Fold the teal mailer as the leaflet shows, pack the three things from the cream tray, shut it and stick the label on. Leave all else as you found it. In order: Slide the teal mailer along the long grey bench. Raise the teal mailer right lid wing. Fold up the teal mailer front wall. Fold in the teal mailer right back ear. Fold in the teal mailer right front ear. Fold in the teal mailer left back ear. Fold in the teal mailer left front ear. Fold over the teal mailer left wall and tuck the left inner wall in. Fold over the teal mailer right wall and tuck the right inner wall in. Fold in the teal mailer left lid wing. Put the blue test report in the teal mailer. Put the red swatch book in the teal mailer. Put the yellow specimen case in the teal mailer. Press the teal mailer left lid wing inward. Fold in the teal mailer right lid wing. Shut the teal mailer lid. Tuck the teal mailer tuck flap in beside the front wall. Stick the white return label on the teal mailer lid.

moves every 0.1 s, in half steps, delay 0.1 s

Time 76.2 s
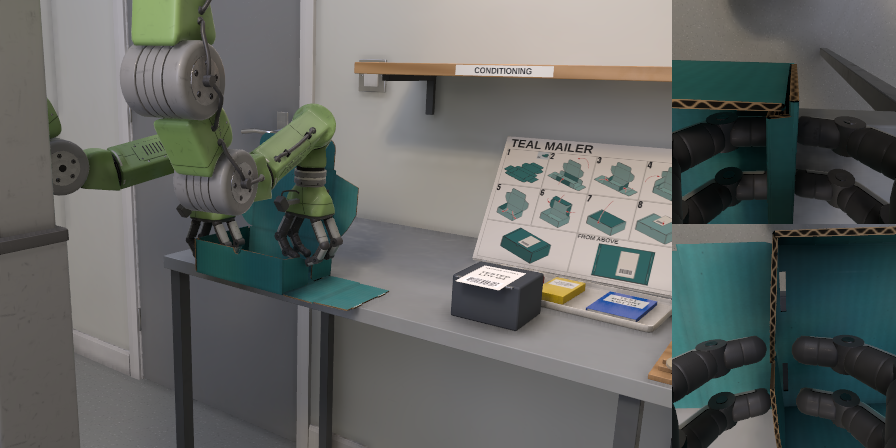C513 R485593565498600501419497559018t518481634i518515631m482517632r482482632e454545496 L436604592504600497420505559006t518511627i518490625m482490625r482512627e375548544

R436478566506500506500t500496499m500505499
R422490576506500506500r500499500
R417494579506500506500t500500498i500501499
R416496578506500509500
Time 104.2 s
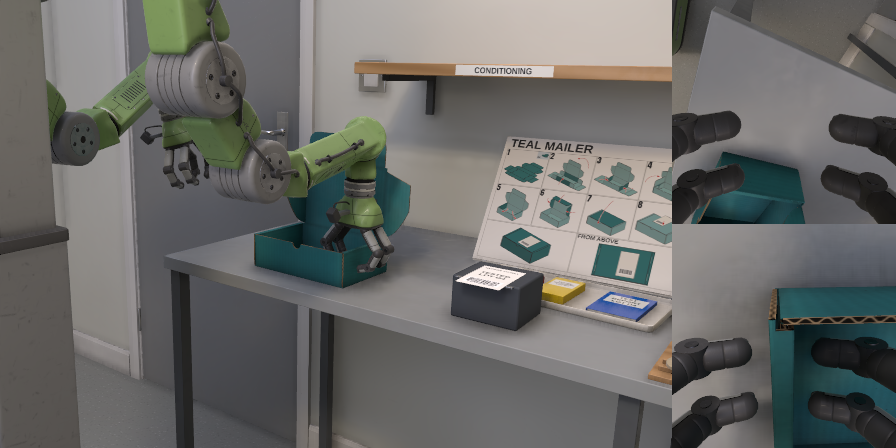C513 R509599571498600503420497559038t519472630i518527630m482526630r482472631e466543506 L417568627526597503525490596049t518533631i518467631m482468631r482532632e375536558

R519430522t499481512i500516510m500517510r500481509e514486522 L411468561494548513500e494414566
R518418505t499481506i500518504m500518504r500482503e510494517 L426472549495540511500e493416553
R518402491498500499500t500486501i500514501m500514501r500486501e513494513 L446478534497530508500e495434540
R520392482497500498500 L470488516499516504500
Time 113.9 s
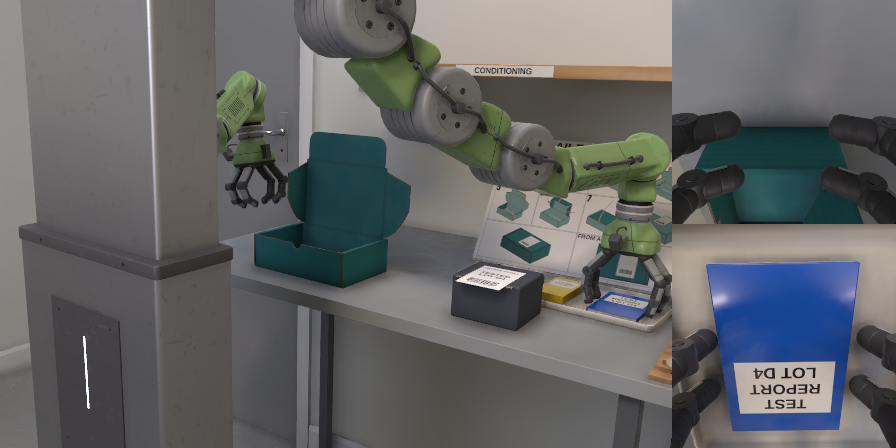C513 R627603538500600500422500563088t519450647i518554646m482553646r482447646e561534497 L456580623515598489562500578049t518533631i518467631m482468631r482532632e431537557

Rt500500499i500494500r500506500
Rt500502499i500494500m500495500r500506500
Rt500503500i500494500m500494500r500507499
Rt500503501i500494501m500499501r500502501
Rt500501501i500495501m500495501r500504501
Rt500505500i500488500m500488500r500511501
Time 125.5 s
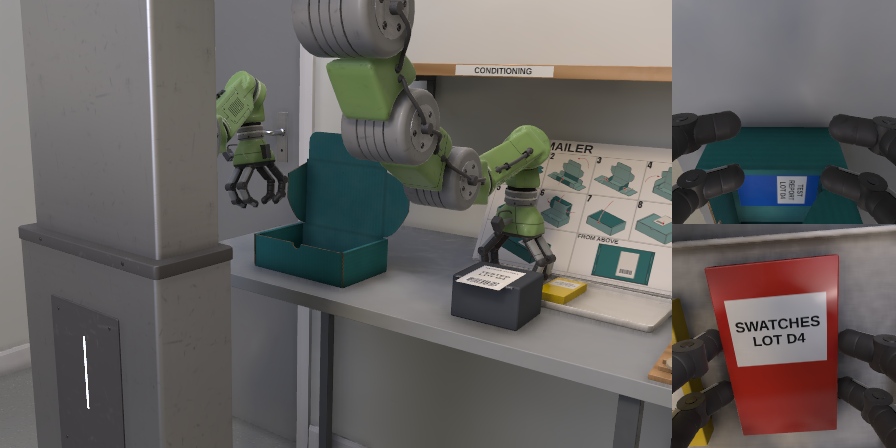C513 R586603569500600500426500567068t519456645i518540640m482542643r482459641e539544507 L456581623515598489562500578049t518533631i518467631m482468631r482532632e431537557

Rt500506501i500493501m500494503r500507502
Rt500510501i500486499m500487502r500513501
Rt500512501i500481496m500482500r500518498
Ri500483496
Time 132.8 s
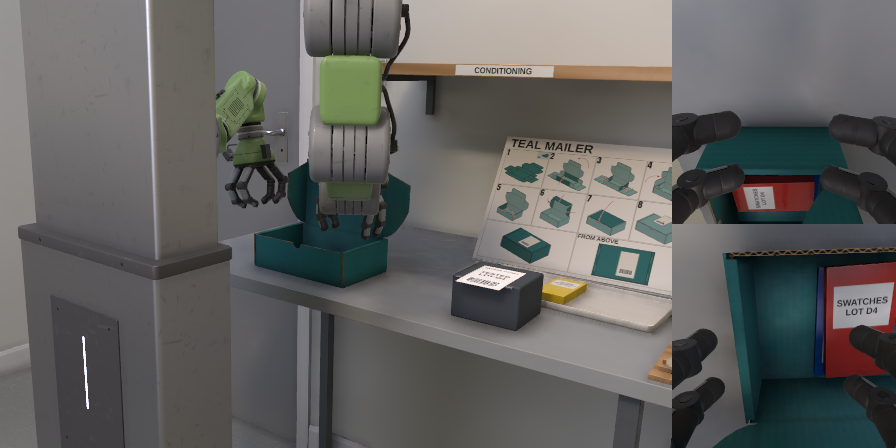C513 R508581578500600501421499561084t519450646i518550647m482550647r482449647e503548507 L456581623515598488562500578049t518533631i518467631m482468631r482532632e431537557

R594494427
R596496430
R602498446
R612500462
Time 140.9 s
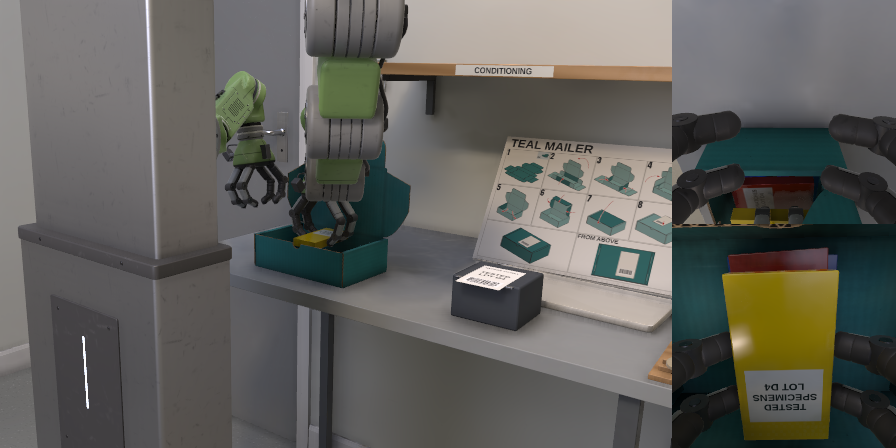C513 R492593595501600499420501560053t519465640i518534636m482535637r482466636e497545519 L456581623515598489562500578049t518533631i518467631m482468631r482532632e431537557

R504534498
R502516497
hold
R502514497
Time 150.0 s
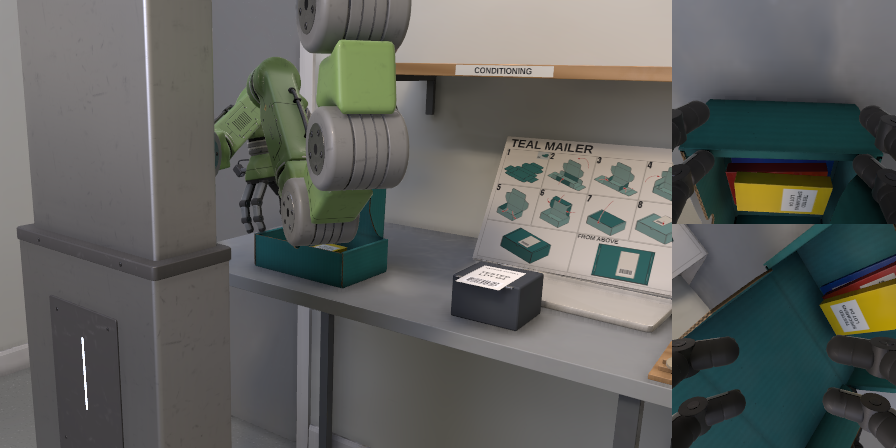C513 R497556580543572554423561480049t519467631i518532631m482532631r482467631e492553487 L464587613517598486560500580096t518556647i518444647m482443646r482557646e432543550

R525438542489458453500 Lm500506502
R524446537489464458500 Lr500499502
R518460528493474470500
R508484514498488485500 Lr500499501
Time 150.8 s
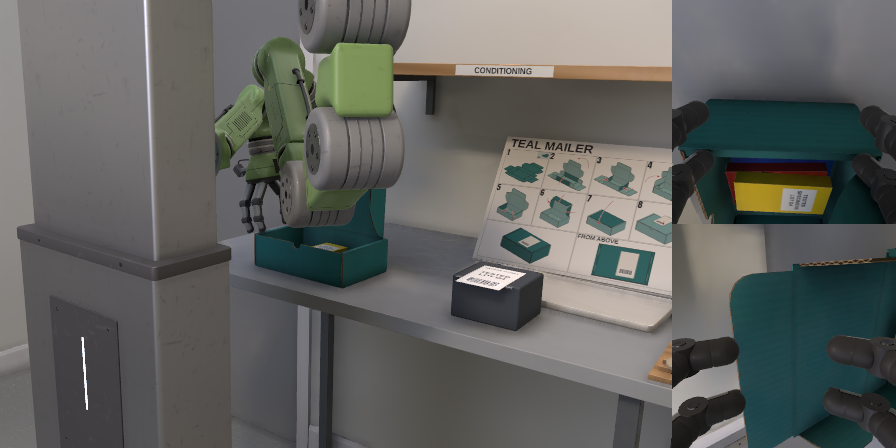C513 R503541591550559564464581453049t519467631i518532631m482532631r482467631e492549492 L464587614517598486560500580096t518556647i518444647m482443647r482557647e432543550

Lm500507501
R502504501 Lr500498501
hold
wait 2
R520502529
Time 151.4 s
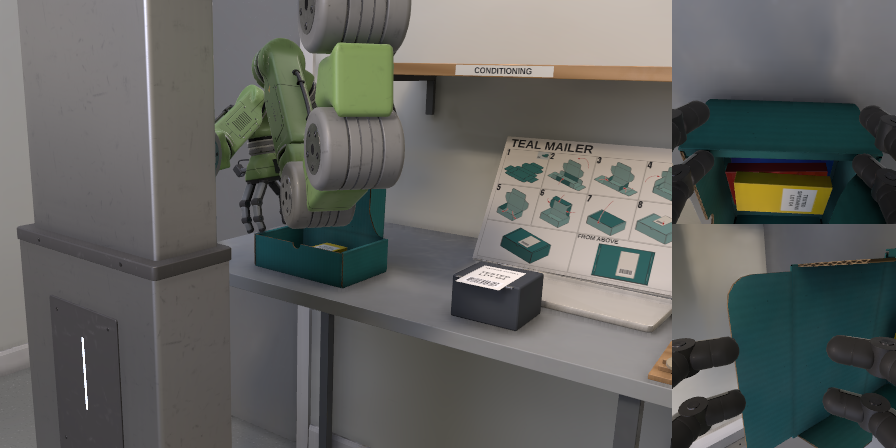C513 R503541591550559564464581454049t519467631i518532631m482532631r482467631e492549492 L464587613517598487560500580096t518556647i518444647m482443646r482557646e432543550

R537504557503500499500
R548504570504500498500 Lr500497501
R544508566505498496500
R529532544509498494500
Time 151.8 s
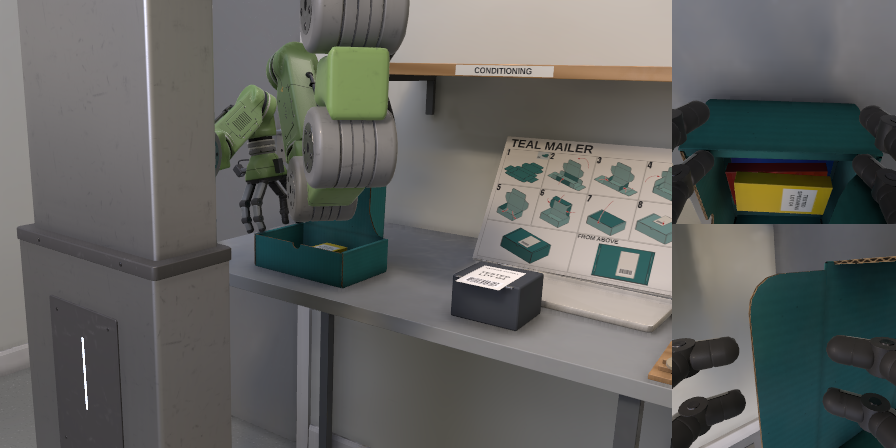C513 R510541601551557564465582455049t519467631i518532631m482532631r482467631e493548497 L464587614517598487560500580096t518556647i518444647m482443646r482557646e432543550

R513554517515500488500 Lm500508502
R502552501527500479500
R497532493539500472500 Lm500509502r500497502
R494514491545500467500
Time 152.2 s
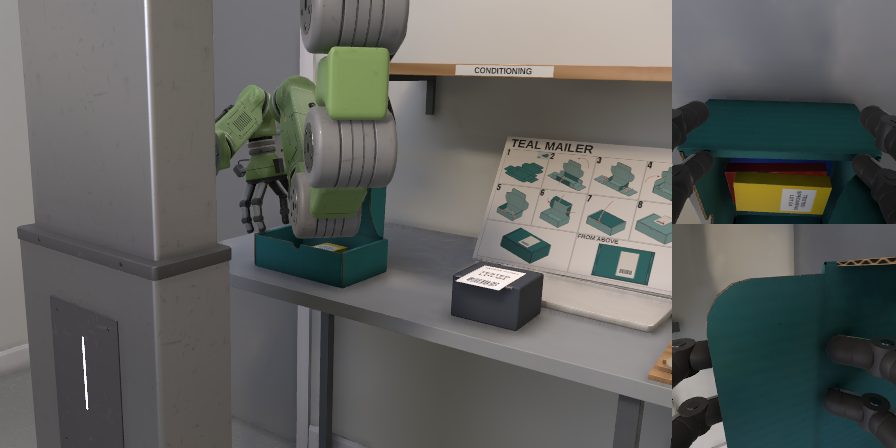C513 R513550605556542571474591466049t519467631i518532631m482532631r482467631e494554494 L464587614517598487560500580096t518556647i518444647m482443646r482557646e432543550

R492504490547500463500
R490504489548500462500r500501500
R490508489548500462500 Lr500496501
R492514490548498462500m500501501r500502499
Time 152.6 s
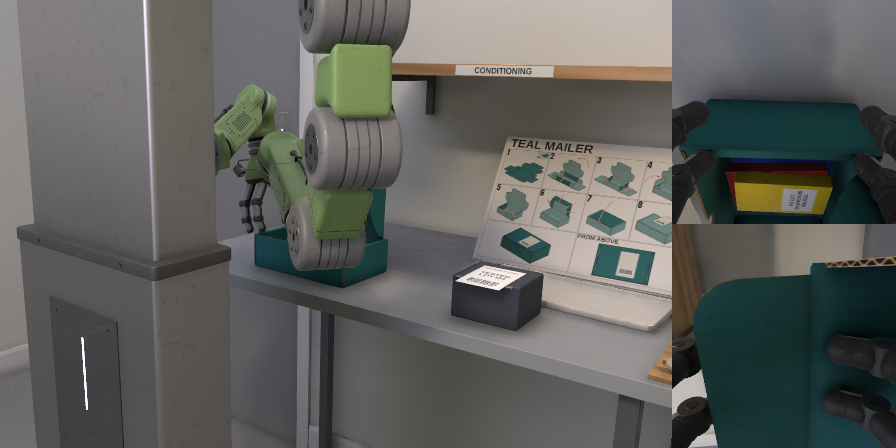C513 R511550602562503578498600497049t519467632i518532630m482532630r482466632e495562483 L464587613517598487560500580096t518556647i518444647m482444646r482557647e432543550

R492524490547498463500t499501499
R494542491541500469500m500502502r500503499 Lr500495501
R494560494529500476500i500503502m500504502r500503498 Lm500508502
R496562495501500498500r500504498 Lm500508502
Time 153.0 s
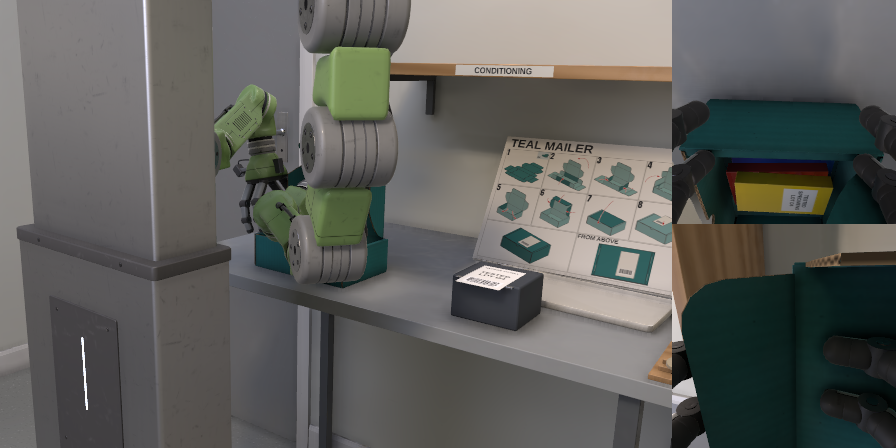C513 R509553600558467574520594526049t518465632i518530630m482530630r482465632e496566480 L464587613517598487560500580096t518556647i518444647m482444646r482558646e432543550

R497558493474500519500t500504499i500503502m500504502
R498546496463500529500i500501500r500506498 Lr500494502
R500538500464500527500t500505499m500499500
R504528505475500517500i500499499m500499499r500506498
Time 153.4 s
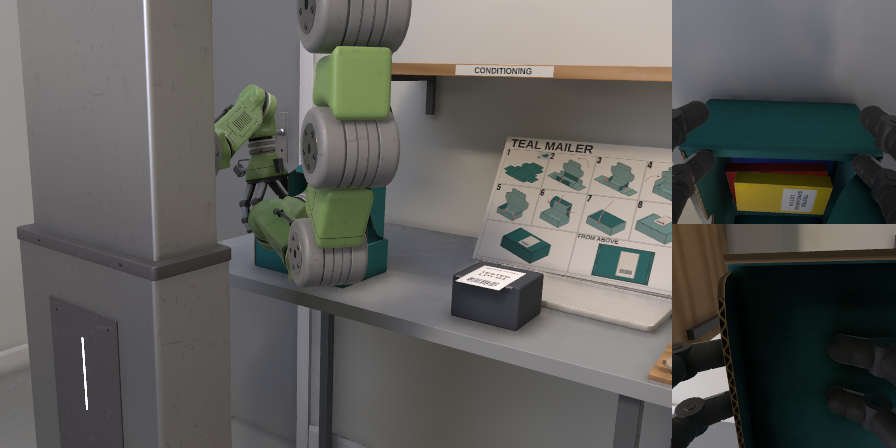C513 R508563599561486578508599512052t518465632i518533632m482534632r482466631e496567478 L464587613517598486560500580096t518556647i518444647m482444647r482557646e433543550

R505518508487500509500t501506498r500506499
R496490502487500509500m500499499 Lr500493501
R486458496483502513500t501506498
R478440491480500516500
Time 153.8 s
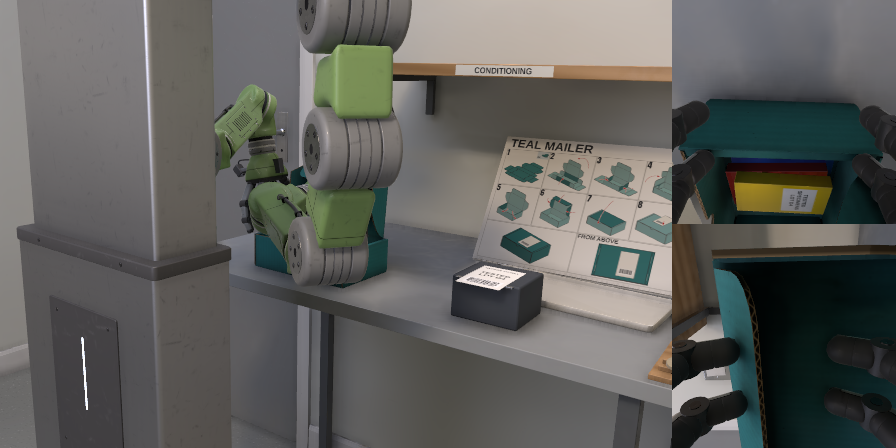C513 R507564599561499579500600500048t519469631i518532631m482533631r482469630e496566477 L464587614517598486560500580096t518556647i518444647m482443647r482557647e432543550

R478444491481500514500t500502499r500502500 Lm500509501
R486464496487500509500r500500501 Lm500510501
Rt500497501r500497501
Lr500493502
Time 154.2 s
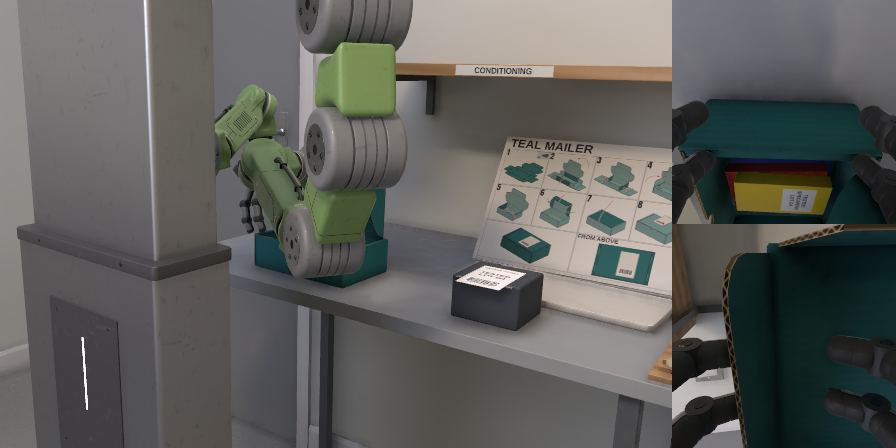C513 R504555597560513579492599490045t519471630i518532631m482532631r482471630e494564479 L464587614517598487560500580096t518556647i518444647m482443646r482557646e432543550

Rt500497501r500497500
Rr500498500
hold
R502500501 Lm500510502r500492502
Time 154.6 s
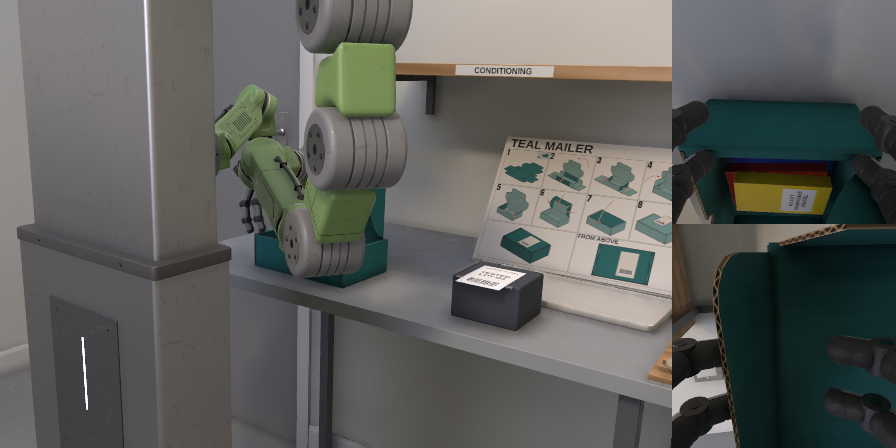C513 R504555597561513579492599490048t519468631i518532631m482532631r482468631e494564479 L464587614517598487560500580096t518556647i518444647m482443646r482557646e432543550

R503500502
hold
R502500501 Lm500511502
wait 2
R497500501495500504500t500496506i500506508m500506508r500494508
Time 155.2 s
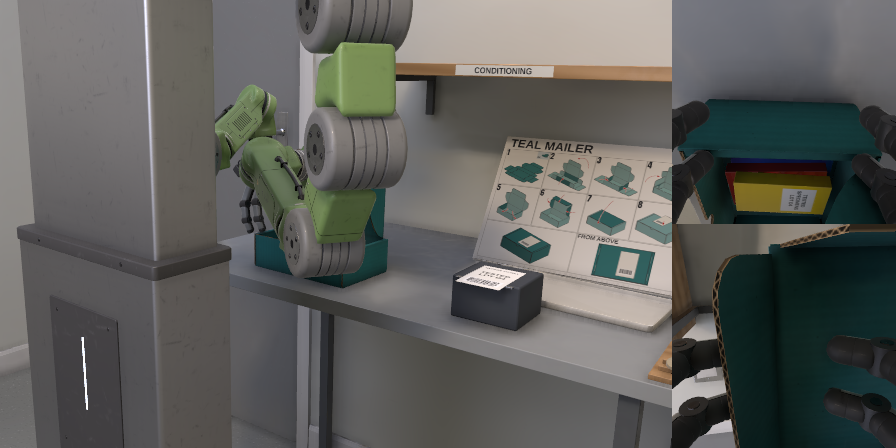C513 R504555597561513579492599490048t519468631i518532631m482532631r482468631e494564479 L464587614517598487560500580096t518556647i518444647m482443646r482557647e432543550

R491498499489500510500t500491512i500511515m500511515r500489515
R488494500485500512500t500485514i500516514m500516514r500484514
R488496500484500511500t499484510i500514508m500514508r500486508 Lm500512502
R491496499485500512500
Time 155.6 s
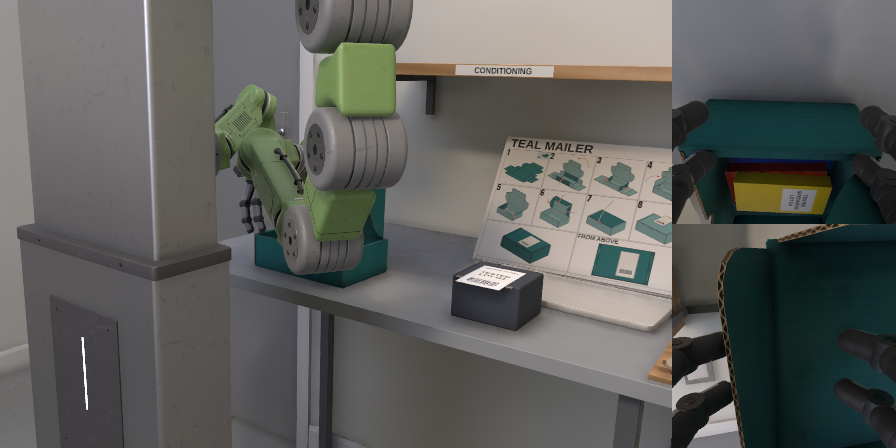C513 R502554597560520578487598484069t519459642i518544644m482544644r482456644e493562480 L464587614517598487560500580096t518556647i518444647m482443646r482557647e432543550

R491498499485500512500 Lr500491502
R496498507481500514500t500498500
R502504515479500515500
R509504520478500517500
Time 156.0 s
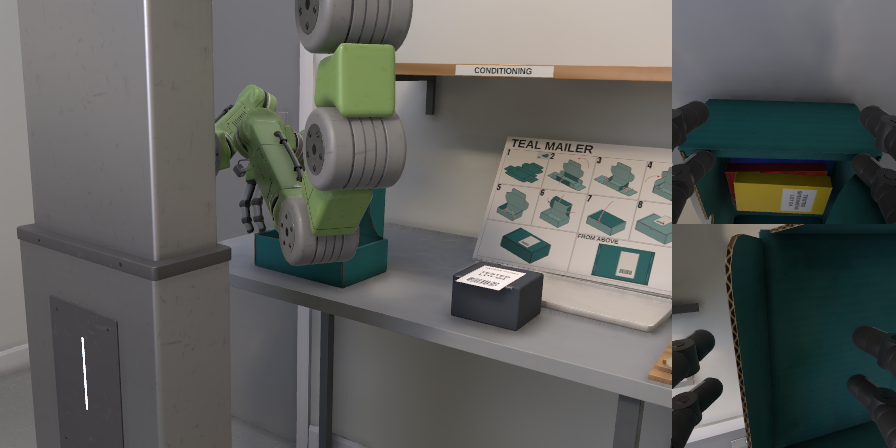C513 R500554597557534574479594473088t518448647i518552647m482552647r482448646e492560484 L464587614517598487560500580096t518556647i518444647m482443646r482557647e432543550

R509506520477500518500 Lm500512502
R511506521474500522500 Lr500491501
R513510520469500523500
R517512522464500527500 Lm500513502
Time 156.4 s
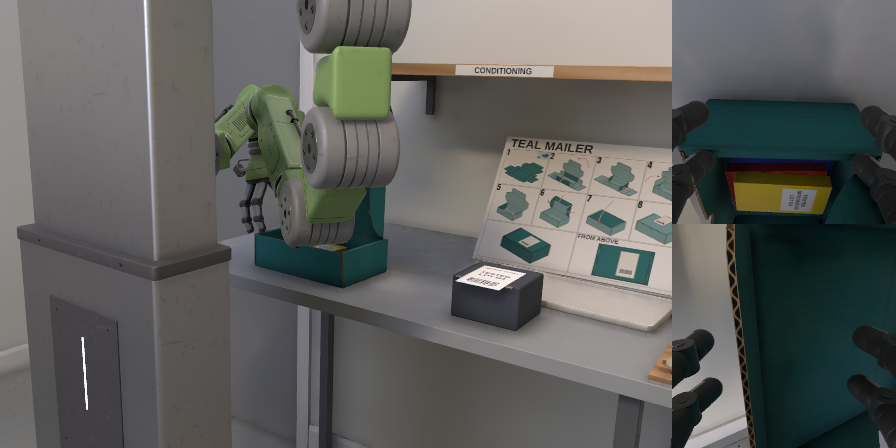C513 R502555601552553567467585458088t518448647i518552647m482552647r482448646e491555493 L464587614517598487560500580096t518556647i518444647m482443647r482557647e432543550

R517512522459500531500
R510516514457500534500
R502518501458500533500 Lr500490502
R491518487459500531500
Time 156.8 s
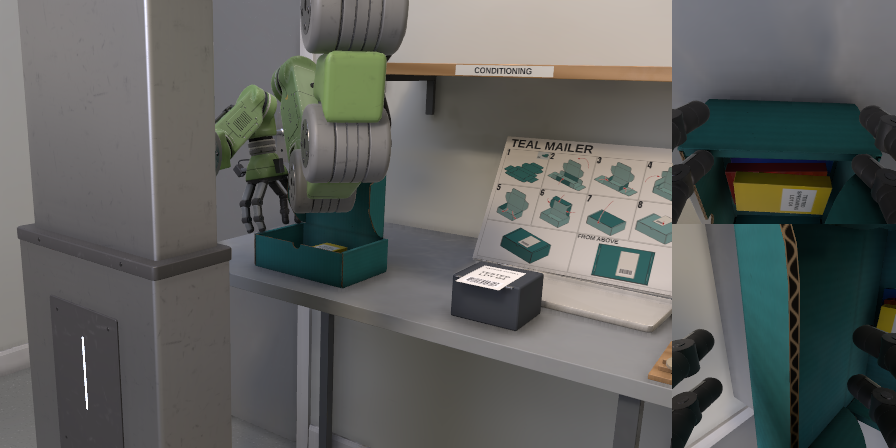C513 R504559604538578549452562438088t518448647i518552647m482552647r482448646e493545506 L465587614517598486560500580096t518556647i518444647m482443647r482556646e432543550

R482516477463500529500
R464510456471500524500 Lm500514502
R449506439477500518500
R437508434481500514500
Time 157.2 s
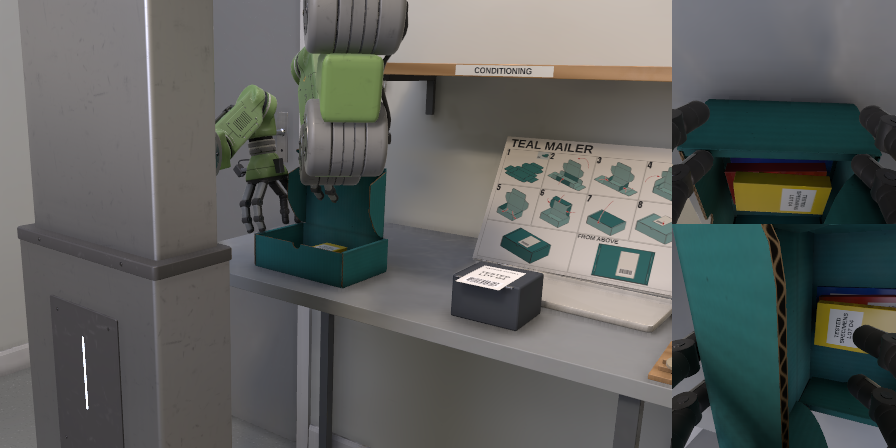C513 R500563598521594527443534425089t518448647i518552647m482552647r482448646e495537513 L465587614517598486560500580096t518556647i518444647m482442647r482556646e432543550

R432514438481500514500 Lm500515502
R437526446479500515500 Lr500491502
R447532460475500517500t500502500 Lm500515501
R475526487473500521500r500503501
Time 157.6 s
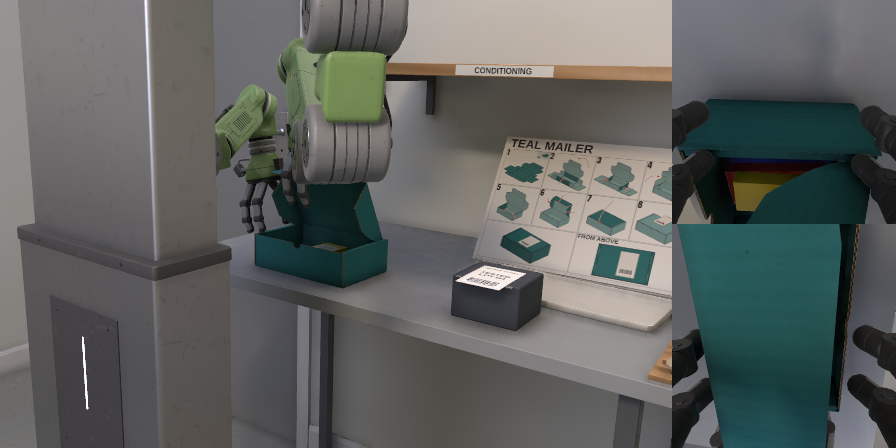C513 R487565585511598514440518422090t518446647i518552647m482552647r482446646e493536508 L465587614517598487560500580096t518556647i518444647m482443647r482556646e432543550

R500516512469500523500t500503500 Lm500515501
R516512524467500526500
R520514524467500526500r500503500 Lr500489502
R521514523467500526500t500502500
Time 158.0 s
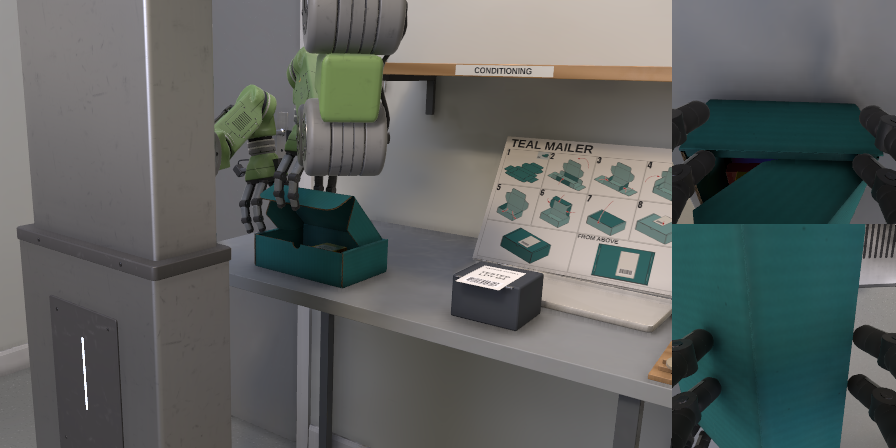C513 R484569585495600493439492421089t518448647i518553647m482553647r482447647e495529516 L464587613517598487561500580096t518556647i518444647m482444646r482557647e432543550

R519518522471500524500i500496500m500496500
R515526521493500507500t500507500i500490500m500490500r500510500
R513540517513500491500t500507500i500489500m500488500r500511500
R514546519516500486500i500491500m500491500r500508500
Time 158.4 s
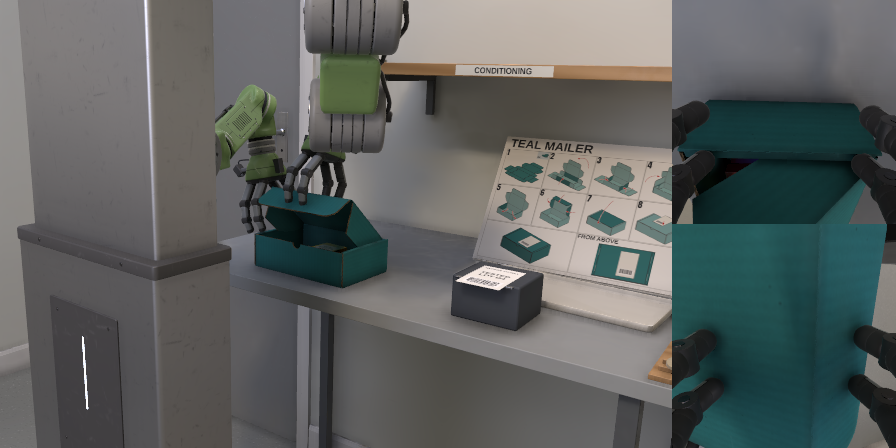C513 R487572589482596477442470424086t518450647i518552646m482552646r482450646e500522528 L465587614518598487561500579096t518556647i518444647m482444646r482556647e432543550

R518544521511500490500t500504500i500492500m500492500r500505500
R510542514515500488500t500501500i500495500m500494500r500501501 Lm500513502r500489501
R500538500522500483500t500499500i500496500m500496500r500498501 Lr500488501
R491536487524500480500t500497500i500498500m500497500r500496501 Lm500512502r500488501
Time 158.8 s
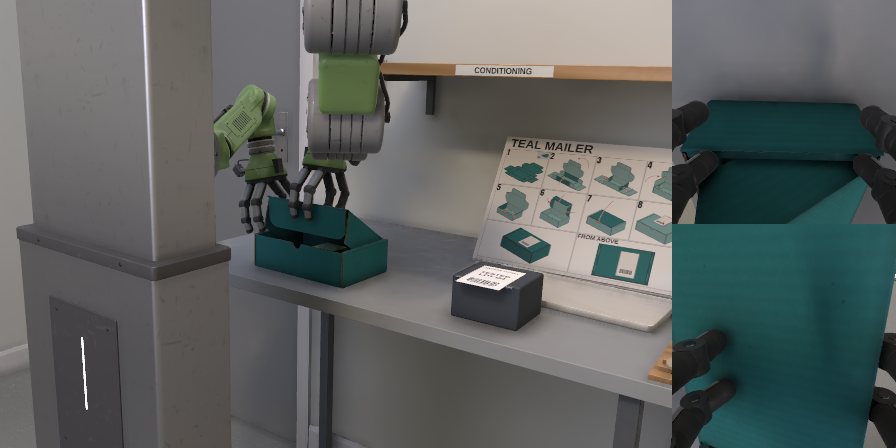C513 R489579593490599487440484422076t518457646i518549646m482549646r482458645e499531525 L464587613517598487561500579096t518556647i518444647m482446646r482557647e432543550

R488532481522500481500t500497500m500498500 Lm500512502
R483526475509500489500t500497500i500499500r500496501
R477520469498500499500m500499500
R475516465 Lm500511502
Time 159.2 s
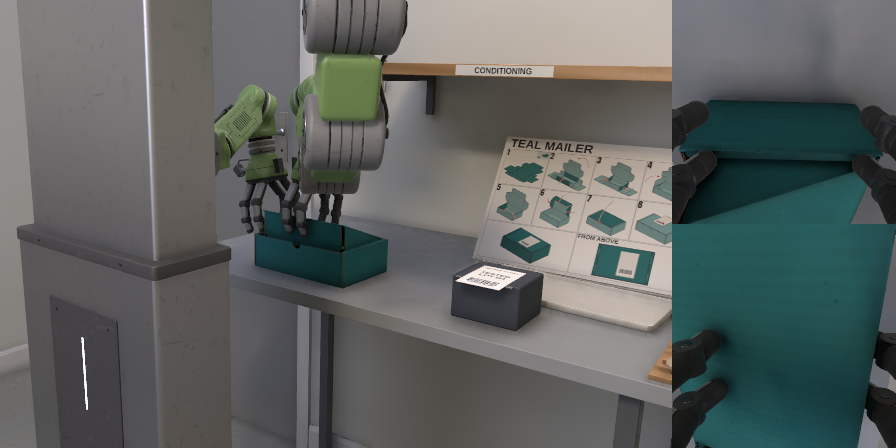C513 R487583589502600503439503421083t518452646i518550646m482550646r482451646e495542515 L464587614517598487561500579096t518556647i518444647m482445646r482557646e433543551

R474512462t500499500i500500501m500501500r500503501
R472504461 Lr500489502
R472500461i500501500
R471498463497500501500r500503501 Lr500490502
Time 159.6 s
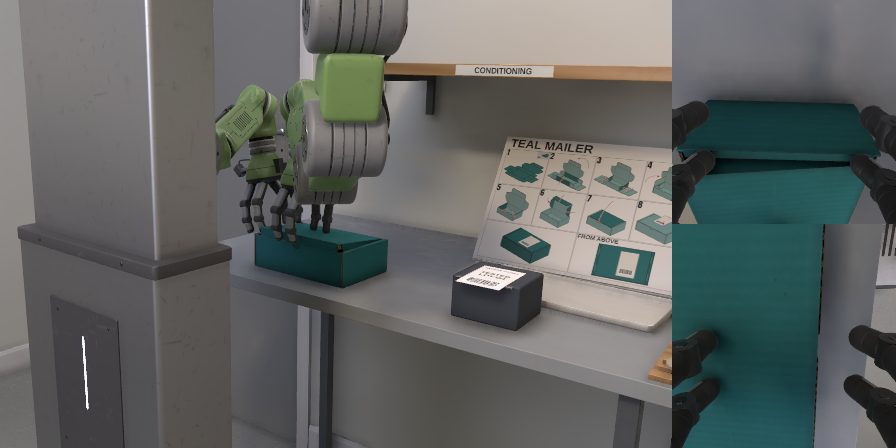C513 R481585582501600501439501421085t518449646i518550647m482550646r482446646e493545509 L465587614517598486561500579096t518556647i518444647m482444647r482555646e433543551

R475500465
R483510475i500501500
R493522489t500499500i500502500m500502500r500503500
R498530496
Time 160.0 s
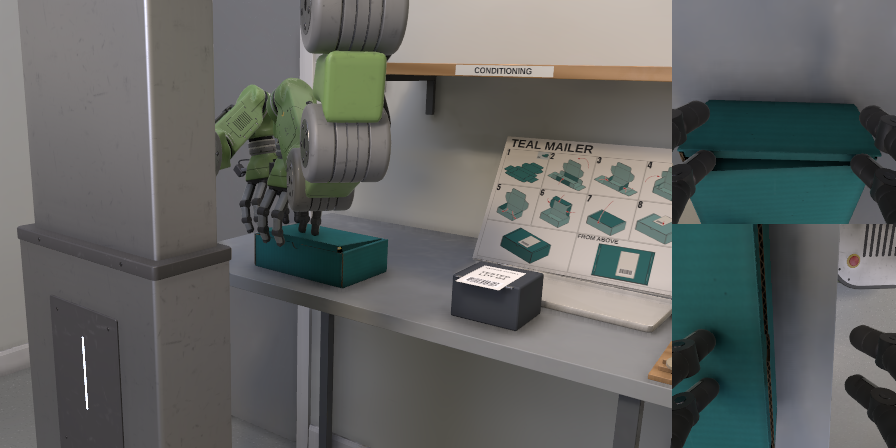C513 R476584576500600501439501421085t518449646i518550647m482550646r482446646e492546505 L464587614517598486561500579096t518556647i518444647m482444647r482556646e433543551

R499530497 Lm500511502
R499520497r500503501
R499514497
R499488497r500504502 Lm500510502
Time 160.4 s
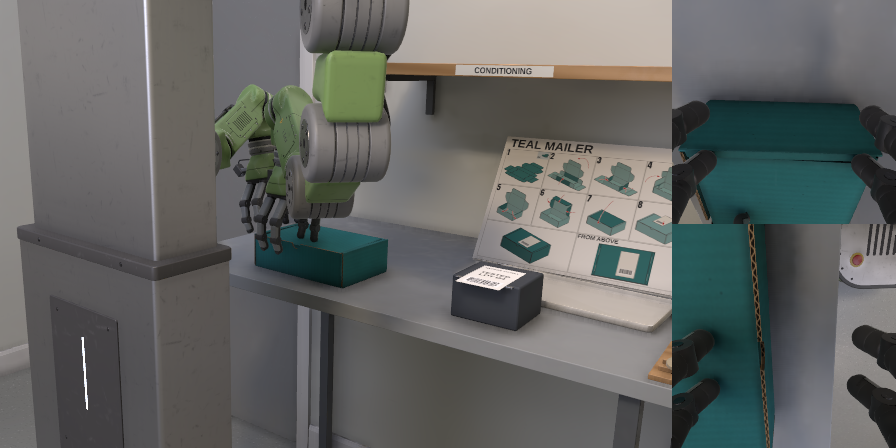C513 R476587576501600502439502421088t518447646i518552647m482552646r482446645e492549503 L464587614517598487561500579096t518556647i518444647m482445647r482557647e433543551

R501462498r500505502
R502448501r500503501 Lm500510502
R502456501r500499500
R500476500 Lm500510501
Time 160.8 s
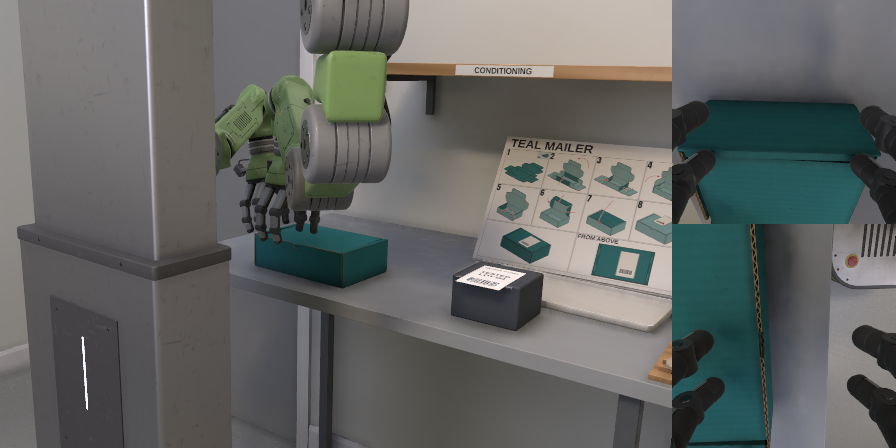C513 R476582575500600501439501421088t518448646i518552647m482552646r482450647e492545504 L465587614517598486561500579096t518556647i518444647m482444647r482555647e433543551

R502490501 Lr500490502
hold
hold
Lr500490502
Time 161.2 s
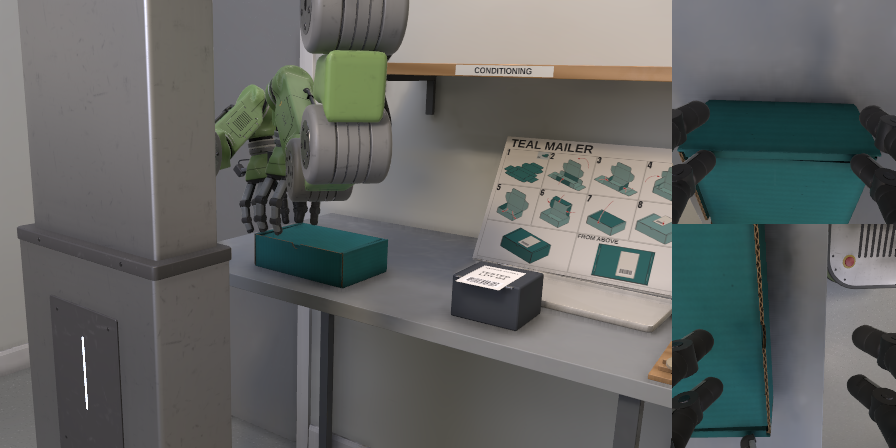C513 R476578575500600500439500421088t518448646i518552647m482552646r482448647e492542505 L464587614517598487561500579096t518556647i518444647m482444647r482556647e432543550

Rt500497501i500504501m500504501r500496500
Rt500490502i500511501m500511502r500489501
Rt500483501i500517500m500517501r500483500 Lr500491502
Rt500483499i500517499m500517499r500482499 Lm500509502
Rt500490499i500512499
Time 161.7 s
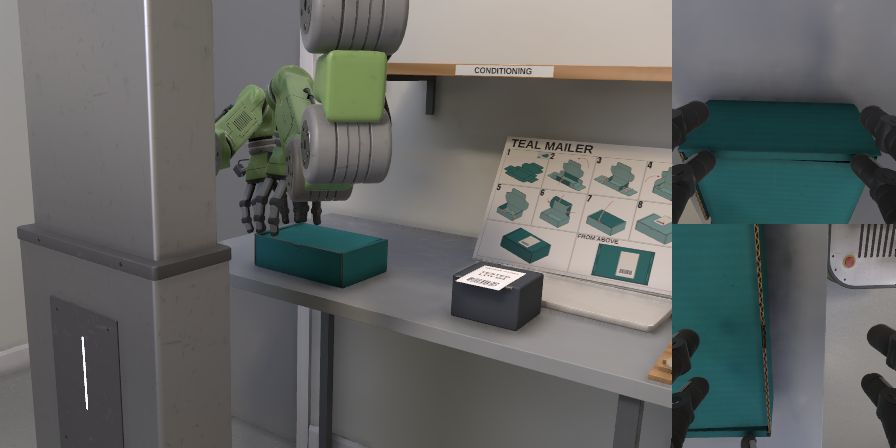C513 R476578575500600500439500421115t518434648i518565648m482566648r482435648e492542505 L464587614517598487561500579096t518556647i518444647m482444647r482556647e432543550

Rt500493499
Rt500497500m500502500 Lm500509501
Rt500499500 Lr500491501
R507500497503502499500t500505500i500497500m500496500r500504500 L497518493t500497500i500502500m500507501r500493501
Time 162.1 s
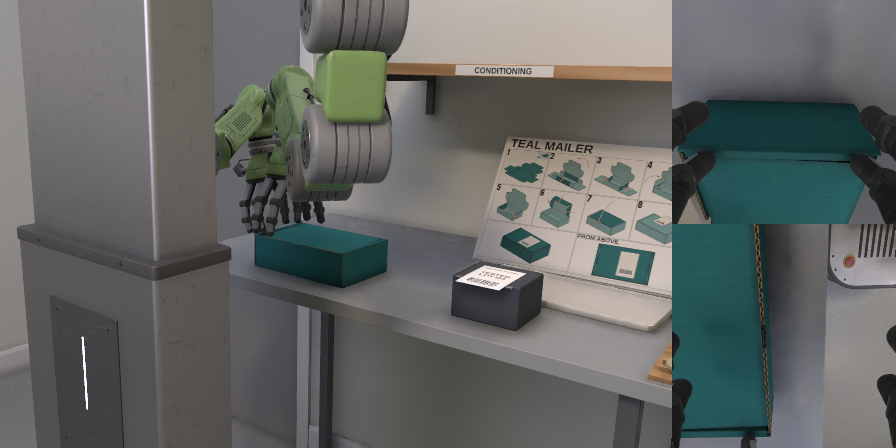C513 R476578575500600500439500421126t518425647i518574647m482574646r482426646e492542505 L464587614517598487561500579096t518556647i518444647m482444647r482556647e432543550

R538494484512504489500t500510500i500491500m500490500r500509500e511508464 L495486497t500492500i500507500m500509500r500491500e500508496
R573488470523506479500t500512500i500488500m500488500r500512500 L500452496t500489500i500511500m500511500r500488500
R591482461529508473500t500510500i500489500m500489500r500512500 L538442484m500504500
R595482454529508473500t500507500i500489500m500489500r500512500 L577460464502500501500i500504500m500504500
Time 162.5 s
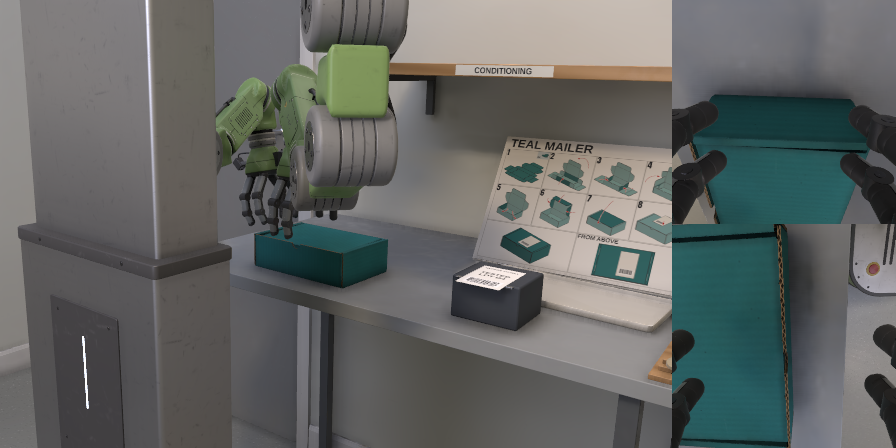C513 R486577572510599511437514423111t518436647i518563647m482563647r482437647e494544498 L465582614516598486560501580080t518547647i518452647m482453647r482547647e433543551

R595482454530508472500t500505500i500489500m500489500r500512500e521526414 L585482459503500499500t500505500i500503500m500504500r500497500
R596484457530508472500t500505500i500489500m500489500r500512500 L570488468t500495500i500517498m500520498r500482498
R594486460530510472500t500506500i500489500m500489500r500512500 L538494484t500500499i500502500m500501500r500499500
R596486461528510470500t500507500i500489500m500489500r500512500 L513498494t500495500i500506500m500505500r500495500
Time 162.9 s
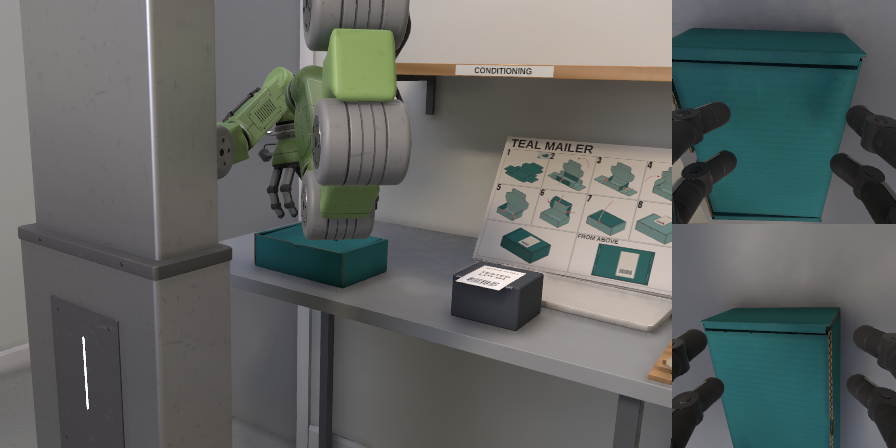C513 R506573564529591530438542433091t518444647i518551647m482550647r482451647e498551480 L480578607516598488561500580067t518545647i518462646m482464646r482537646e438541549

R593486462528510470500t500508500i500489500m500489500r500512500 L500500500t500501500i500492501m500491501r500509501
R590486462528508470500t500509500i500489500m500488500r500512500 Li500495500m500494500r500506500
R575488467524506477500t500509500i500488500m500488500r500512500 Lt500501500
R554492475518506483500t500509500i500488500m500488500r500511500
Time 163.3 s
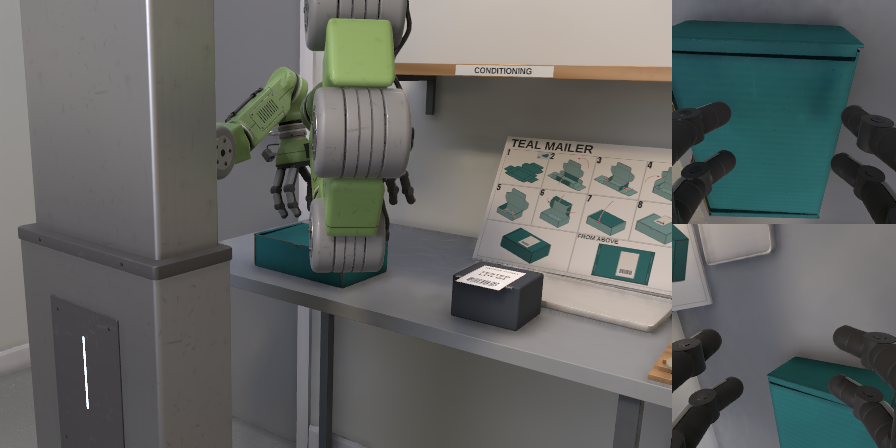C513 R525570557547576544445565447068t518454647i518538647m482537647r482465647e502558464 L481578607516598487560500580071t518544647i518457647m482458647r482543647e438541550

R528496485509504489500t500509500i500495500m500495500r500505500
Rt500511500i500494500m500495500r500504500
Rt500512500
Rt500503499i500493499m500493499r500507499
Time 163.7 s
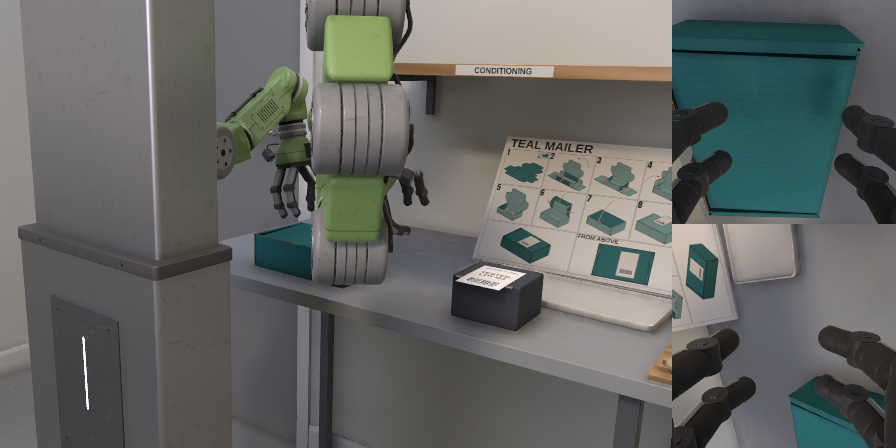C513 R530569555552571548448571452047t518466647i518529647m482529647r482472647e502559457 L481578607516598487560500580072t518544647i518456647m482456647r482544647e438541550

Rt500512496i500480494m500480494r500519494
Rt500503499i500497499m500497499r500502499
Rt500512498i500489497m500490497r500510497
R499500494t500498502i500510503m500511503r500489503 L501500498
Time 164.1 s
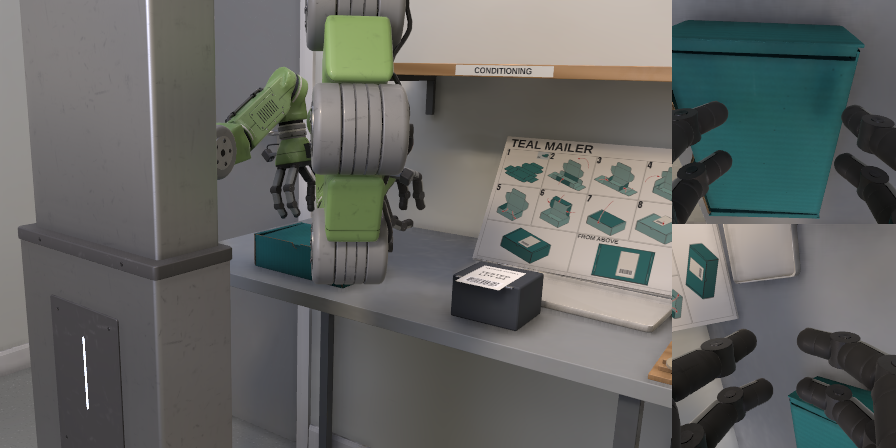C513 R530569555552571547448571452026t518475645i518518644m482517644r482483644e502559457 L481578607516598487560500580072t518544647i518456647m482456647r482544647e438541550

hold
hold
hold
hold
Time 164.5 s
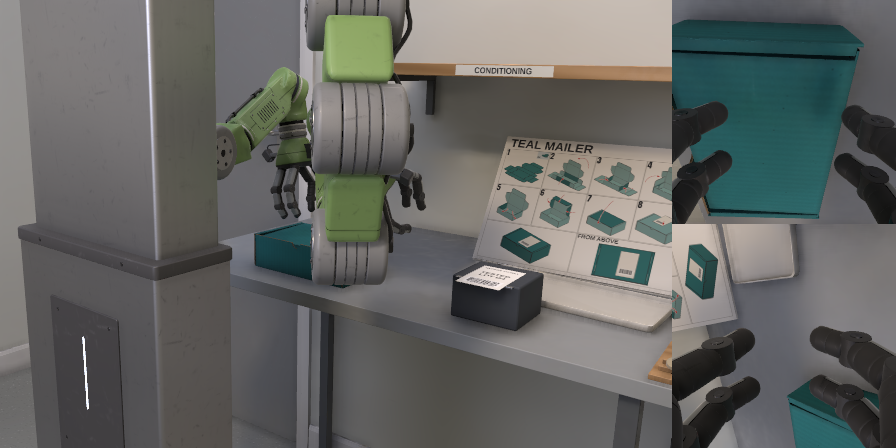C513 R530569554552571547448571452036t518474647i518526647m482526647r482474646e502559456 L481578607516598487560500580072t518544647i518456647m482456647r482544647e438542550

B499497500
B494490500
B486478499
B479466499
R504496486 L504492486 B473455499
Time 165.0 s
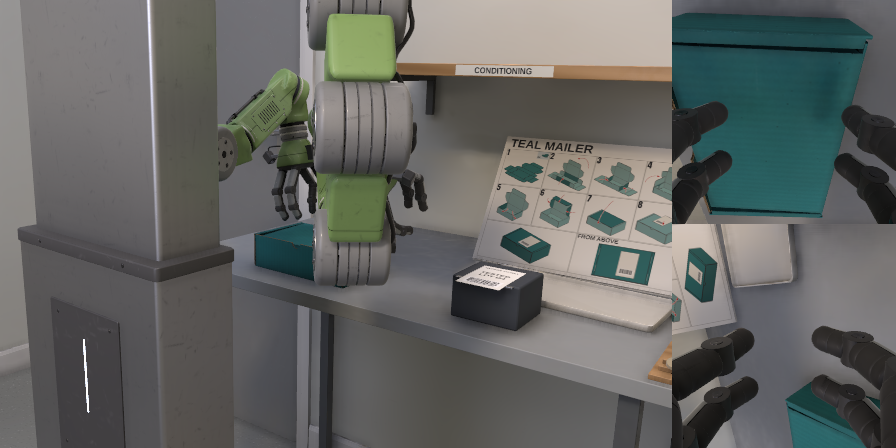C513 R531569552553571547448570452036t518474647i518526647m482526647r482474646e504559452 L482579604517598487561501580072t518544647i518456647m482456647r482544647e440542545

B469448499
B466445498
B467446499
B469450499
